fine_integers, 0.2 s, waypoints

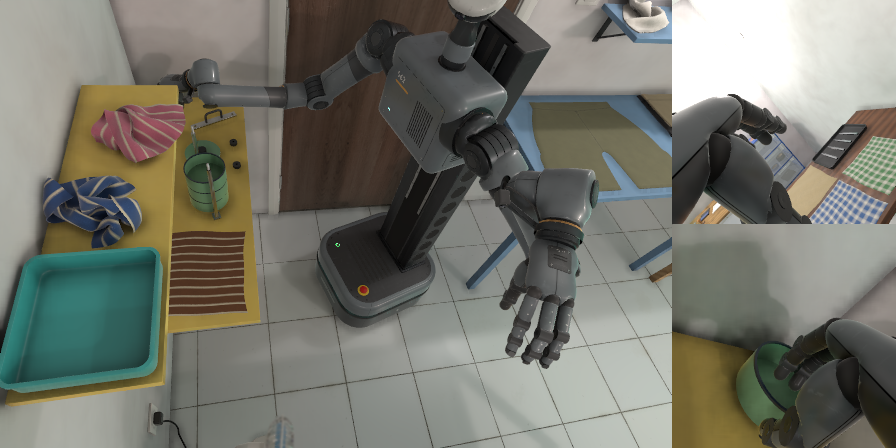R 648 -529 64, 15 -16 -98, 64 -74 21, 40, tips 17 19 123, 26 75 125, 6 75 125, -15 75 121. L 357 579 469, 36 35 -86, -61 -61 -50, 96, tips 17 13 122, 29 -106 123, 6 -107 125, -18 -107 121. Base. Camera 768 619 1026, -36 -45 -82, -88 45 14
64774,-52850,6438,27518,10326,1232,3952,1711,1907,12333,2609,7498,12471,560,7519,12473,-1513,7535,12070,35733,57862,46915,-24414,10142,-2778,9600,1689,1272,12193,2907,-10604,12347,560,-10696,12458,-1799,-10700,12100,0,0,0

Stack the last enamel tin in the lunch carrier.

64692,-52806,4825,27547,10329,1262,3297,1711,2107,12333,2609,7298,12471,560,7419,12473,-1527,7389,12069,35708,57831,46949,-24413,10142,-2778,9600,1689,1272,12193,2906,-10604,12347,560,-10696,12458,-1799,-10700,12100,18,-1,-1
